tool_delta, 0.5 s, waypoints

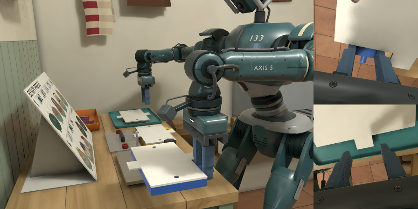R -64 302 1368, 0 100 -1, -27 1 96, 47. L 84 271 559, -1 100 1, -27 -1 96, 29. Base. Camera 381, -1 23 97, 100 4 0

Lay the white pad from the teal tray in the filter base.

R493497528500500500500 L500500499500501500471 B500500500
